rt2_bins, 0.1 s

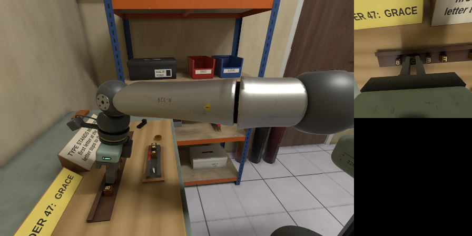R 804 -66 46, 22 0 -97, 0 -100 0, 13. Camera 653 271 376, -8 -89 -44, -99 10 -2

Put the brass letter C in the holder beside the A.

0 128 127 134 128 128 126 233
